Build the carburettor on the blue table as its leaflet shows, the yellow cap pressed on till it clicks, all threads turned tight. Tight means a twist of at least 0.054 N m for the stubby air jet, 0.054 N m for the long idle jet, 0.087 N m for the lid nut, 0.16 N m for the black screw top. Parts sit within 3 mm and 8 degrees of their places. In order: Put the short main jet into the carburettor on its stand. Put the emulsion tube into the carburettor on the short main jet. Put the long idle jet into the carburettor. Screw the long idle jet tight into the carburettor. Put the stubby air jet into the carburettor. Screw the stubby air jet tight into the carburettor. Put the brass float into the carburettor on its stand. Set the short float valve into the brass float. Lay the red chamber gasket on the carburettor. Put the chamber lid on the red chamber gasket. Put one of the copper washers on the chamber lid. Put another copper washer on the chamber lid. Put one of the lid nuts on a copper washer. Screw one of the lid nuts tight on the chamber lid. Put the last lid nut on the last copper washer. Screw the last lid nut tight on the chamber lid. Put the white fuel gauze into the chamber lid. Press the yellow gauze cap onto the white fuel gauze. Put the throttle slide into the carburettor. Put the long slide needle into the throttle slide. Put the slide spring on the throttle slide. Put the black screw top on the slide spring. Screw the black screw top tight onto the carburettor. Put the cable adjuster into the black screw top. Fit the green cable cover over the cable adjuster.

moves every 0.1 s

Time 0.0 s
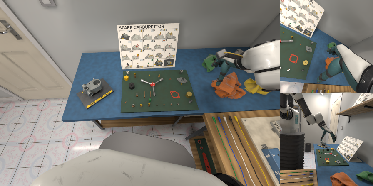C558 R590602343500600500519500598096t515488623i521606624m504606625r487607622l472604602e607500262 E511557

R499498499
Rm500498500
Ri498500500m500481499r500489501l500498501
R498499500i496500500m500456485r500458494l502476507
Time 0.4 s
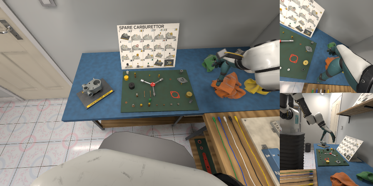C558 R590602343500600500519500598096t515488623i520606624m504595625r487600622l472603603e607500262 E511557

Ri495500500m502444462r502436467l506446496
Rm502458456r503448447l507438468
Ri498500500m502482468r502476456l504462454
Rm501496486l502488462
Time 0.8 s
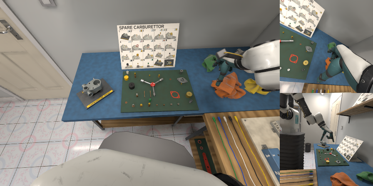C558 R590603343500600500519500598071t515488623i516604624m506544580r490540572l478538570e607500262 E511557

Rm500499494l500500484
Rm500500496r500501495l501500495
Rm500500497r500500498 E490498
Rr500500498 E465492
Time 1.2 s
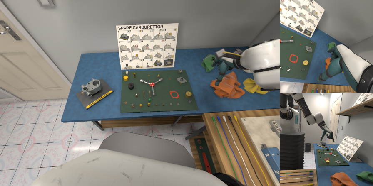C558 R588603345500600500517500599072t515488623i516605624m506544575r490540568l479539560e607500264 E510557

Rr500500498l500500499 E432484
Rr500500498 E402477
R499498499 E388473
E393474
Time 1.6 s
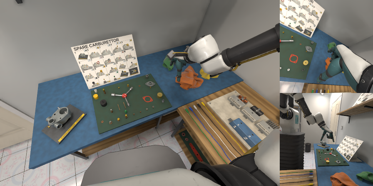C553 R539604367500600500478500597072t515488623i516605624m506544575r490540566l479539559e587502300 E487552

E418480
E451489
hold
hold
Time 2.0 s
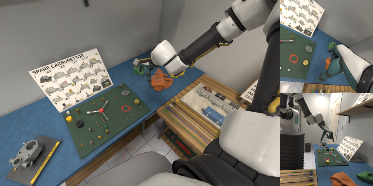C550 R508605371500600500457500590072t515488623i516605624m506544575r490540566l479539559e570503316 E475549

hold
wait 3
Rt500509501i500491501
Rt500512501i500489501
Rt500513501i500487501
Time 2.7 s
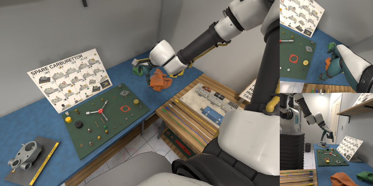C550 R508605371500600500456500590060t515495624i516597625m506544575r490540566l479539559e570503317 E474549

Rt500510497i499487491
Rt500511491i500486486
Rt501513483i501488483
Rt500510485i501490490
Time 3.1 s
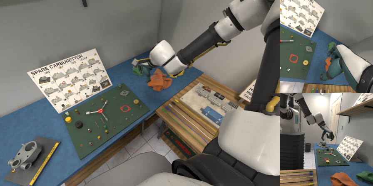C550 R508605371500600500456500590035t516511616i516579612m506544575r490540566l479539559e570503317 E474549

Rt500511490i501490496
Rt500511496i501489499
R498497498t502511499i502488500
Rt502509500i501495500
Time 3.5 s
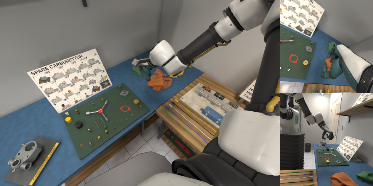C550 R507605371500600500456500590016t516524606i517566608m506544575r490540566l479539559e570503317 E474549

Rt501506500i500495500
R499498498t500504500i500498500
Rt499497499i500496498m500500499
Rt501507496i503487494m500500497r500501498l500501498
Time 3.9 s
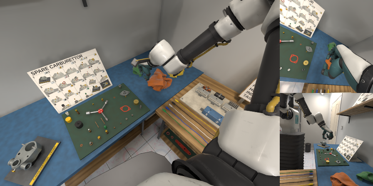C550 R507604371500600500456500590008t517530606i518562608m506544574r490540566l479539559e570502316 E474549

Rt500502499i500498499m500499500r500501500l500501500
Rt502513495i502490495m500500499r500500498l501500499 B499502504
Rt500499502i498507504m500500502r500500501l501500501 B498506515
B495511528
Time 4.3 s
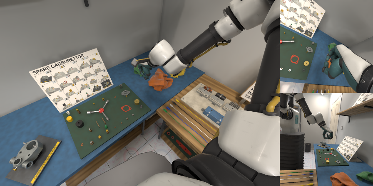C550 R507605371500600500456500590000t518538603i520553604m506543573r490540565l479539558e569502316 E474549

Ri498508504r500500501l500500501 B493517541
B490522553
B489525562
B487527569
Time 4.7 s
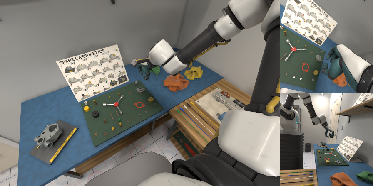C550 R507604371500600500456500590005t518532606i518561608m506543574r490540566l479539559e569502316 E474549

R501499499 B486529574
B486530577
B486530576
B487529572
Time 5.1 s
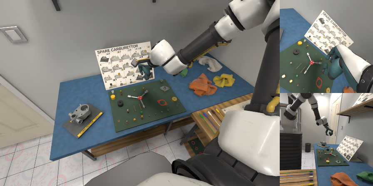C550 R507605371500600500456500590005t518532606i518561608m506543574r490540566l479539559e570502316 E474549

B488527567
B489524559
B491520549
B494515537
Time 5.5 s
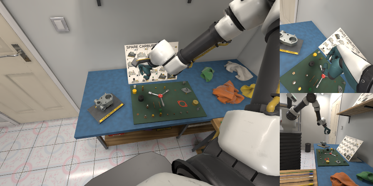C550 R508605371500600500456500590005t518532606i518561608m506543574r490540566l479539559e571503317 E474549

B496509523
B498504510
hold
hold
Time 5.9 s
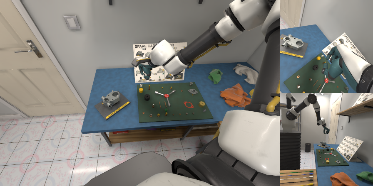C550 R508605371500600500456500590005t518532606i518561608m506543574r490540566l479539559e571503317 E474549

hold
hold
R498498498
R500497500
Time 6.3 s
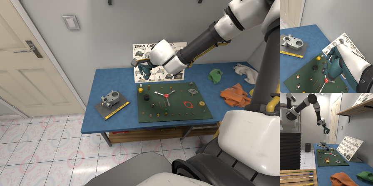C550 R507605371500600500456500590005t518532606i518561608m506543574r490540566l479539559e570502316 E474549

R503495503501501500500
R507491508503503500500
R511488513504504500500
R516484517505505500500
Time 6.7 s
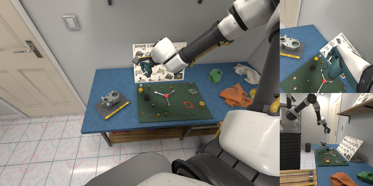C550 R510602375500600503459497591005t518532606i518561608m506543574r490540566l479539559e572503315 E474549

R521480521506507500500
R526477522506509500500
R531475523506510500500
R536475523506511500500
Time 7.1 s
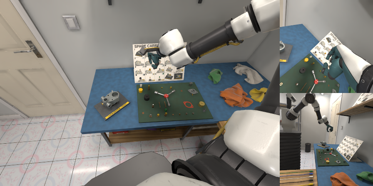C550 R520594384500599511470490595005t518532606i518561608m506543574r490540566l479539559e581505311 E474549

R542476522505512499500
R546478519503512499500
R549480514500512499500
R550485509498512500500
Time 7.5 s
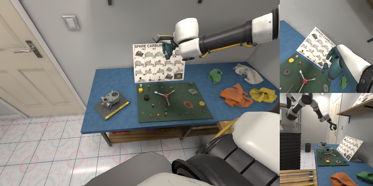C550 R539585393503599515486486598005t518532606i518561608m506543574r490540566l479539559e594512306 E474549

R548492503495512501500
R545499497492510503500
R539504491489507504500
R531510486486503506500
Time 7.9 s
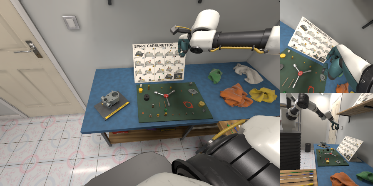C550 R558584393500600504500496600005t518532606i518561608m506543575r490540566l479539559e606526300 E474549

R521514483485498507500
R514516487488495508500
R512514499495493506500
R516513513503494503500e503550501
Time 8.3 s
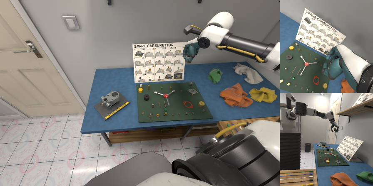C550 R565591388489599488494511599005t518532606i518561608m506543575r490540566l479539559e611544298 E474549

R519513521507495501500
R517518522508496501500e492558505
R514520521508497499500
R507526519506497499500
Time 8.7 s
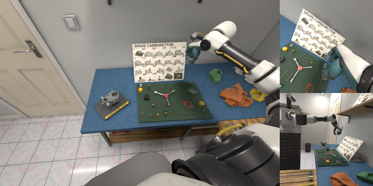C550 R572598397488599497488501599005t518532606i518561608m506543575r490540566l479539559e608565299 E474549

R504528517505496498500
R498530516504496498500
R494531514503496498500
R488532512502495498500
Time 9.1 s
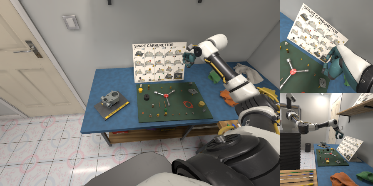C550 R572610404490600502482496598005t518532606i518561608m506543575r490540566l479539559e598583303 E474549

R484530510502494497500
R480529509501494497500
R477528508500494497500
R475525506500494497500
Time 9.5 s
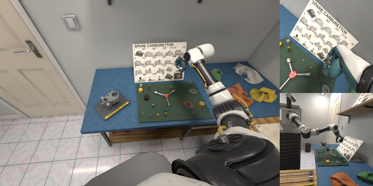C550 R565623408494600502474496596005t518532606i518561608m506543575r490540566l479539559e585596307 E474549

R474523505500493497500
R473520503500493497500
R473517502500494498500
R475514501500495498500
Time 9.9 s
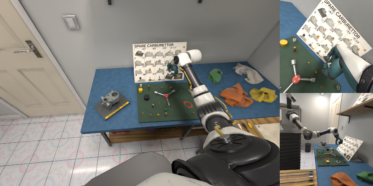C550 R555633410497600501465498594005t518532606i518561608m506543575r490540566l479539559e573602310 E474549

R478512501499495498500
R480509500499495498500
R483506500500496499500
R487504499500497499500
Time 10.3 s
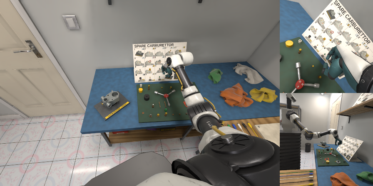C550 R547637411499600500459500591005t518532606i518561608m506543575r490540566l479539559e565605311 E474549

R491502499500498499500
hold
hold
hold
hold
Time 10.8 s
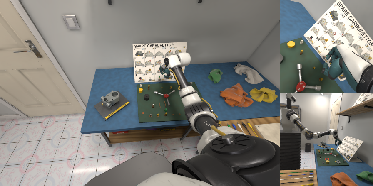C550 R545638411500600500457500590005t518532606i518561608m506543575r490540566l479539559e563605312 E474549

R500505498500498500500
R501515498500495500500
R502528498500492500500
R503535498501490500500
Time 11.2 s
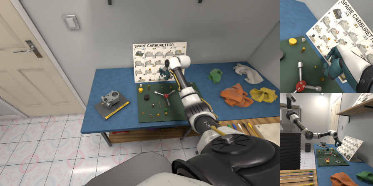C550 R545645411500600499451501587005t518532606i518561608m506543575r490540566l479539559e563606312 E474549

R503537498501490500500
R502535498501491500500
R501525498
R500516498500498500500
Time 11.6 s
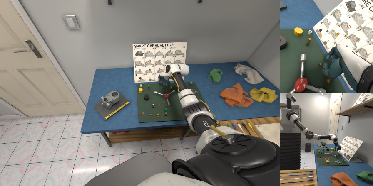C550 R546659411500600500441500581005t518532606i518561608m506543575r490540566l479539559e560606312 E474549

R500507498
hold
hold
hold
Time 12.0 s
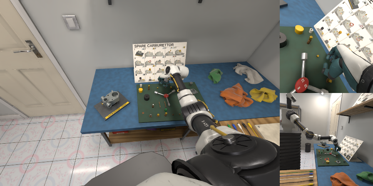C550 R547662411500600500441500581005t518532606i518561608m506543575r490540566l479539559e560606313 E474549

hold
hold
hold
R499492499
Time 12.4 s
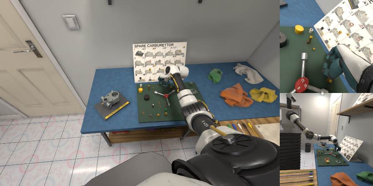C550 R547662411500600500441500581005t518532606i518561608m506543575r490540566l479539559e560606313 E474549

R499486499
R499482499
R497482498
R490481497
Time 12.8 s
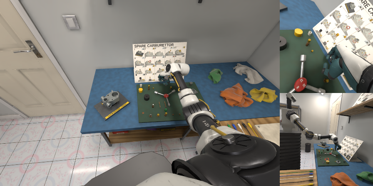C550 R546656411500600500441500581005t518532606i518561608m506543575r490540566l479539559e561605312 E474549

R482481497
R481486497
R485494498
R485507498
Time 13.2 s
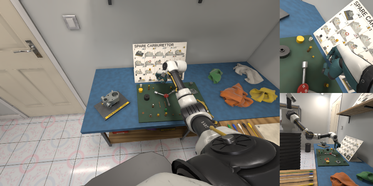C550 R540651410500600500441500581005t518532606i518561608m506543575r490540566l479539559e559607312 E474549

R483515498
R487517497
R493513498501500500500
R498512498
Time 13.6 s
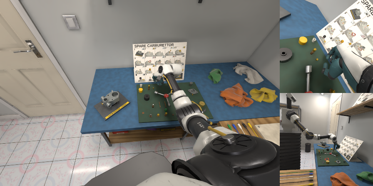C550 R535658410500600500441500581005t518532606i518561608m506543575r490540566l479539559e554608312 E474549

R500511498
R500506498
hold
hold
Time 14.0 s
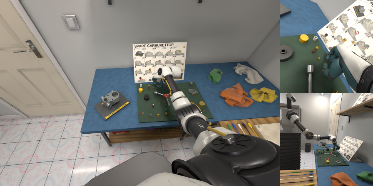C550 R535661410500600500441500581005t518532606i518561608m506543575r490540566l479539559e554609311 E474549

hold
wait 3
R500505499
R500512499
R499516498
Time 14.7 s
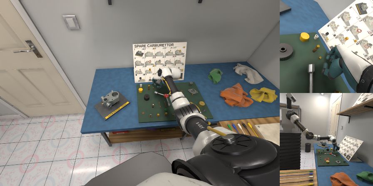C550 R535665410500600500441500581005t518532606i518561608m506543575r490540566l479539559e553609312 E474549

R499514499
R499510499
R499506499
R500503498
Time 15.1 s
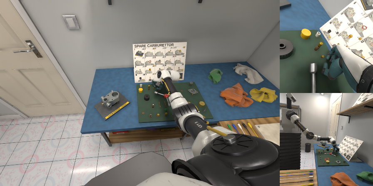C550 R535670410500600500441500581005t518532606i518561608m506543575r490540566l479539559e551608312 E474549

R500502498
hold
hold
hold
R500497498
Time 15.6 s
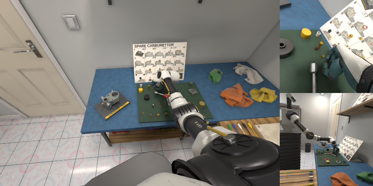C550 R535670410500600501441499581005t518532606i518561607m506543575r490540566l479539559e551608313 E474549

R500495498
R500493499i500501500
R499492499
R499493499
